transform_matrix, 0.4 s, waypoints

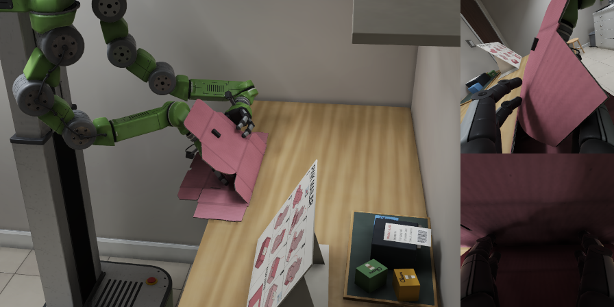R 515 -15 887, 71 1 -70, 0 100 1, 126, tips 17 -75 146, 18 75 146, -18 73 147, -18 -74 147. L 494 100 946, -1 -98 -18, -89 9 -45, 49, tips 18 33 147, 18 -33 147, -18 -33 147, -18 33 147. Base. Camera 863 -1796 1931, -17 86 -48, 98 18 -3
right matrix: -0.705 -0.001 0.710 0.515 0.005 1.000 0.006 -0.015 -0.710 0.008 -0.705 0.887; gripper: 0.126; thumb: 0.017 -0.075 0.146; index: 0.018 0.075 0.146; middle: -0.018 0.073 0.147; ring: -0.018 -0.074 0.147
left matrix: -0.455 -0.890 -0.011 0.494 -0.151 0.089 -0.984 0.100 0.877 -0.446 -0.175 0.946; gripper: 0.049; thumb: 0.018 0.033 0.147; index: 0.018 -0.033 0.147; middle: -0.018 -0.033 0.147; ring: -0.018 0.033 0.147
base: 0.000 0.000 0.000

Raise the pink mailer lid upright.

right matrix: -0.698 -0.008 0.716 0.515 -0.002 1.000 0.010 -0.017 -0.716 0.006 -0.698 0.876; gripper: 0.119; thumb: 0.022 -0.069 0.148; index: 0.018 0.067 0.149
left matrix: -0.508 -0.861 -0.017 0.490 -0.164 0.116 -0.980 0.101 0.846 -0.495 -0.200 0.934; index: 0.018 -0.033 0.146; middle: -0.018 -0.028 0.146
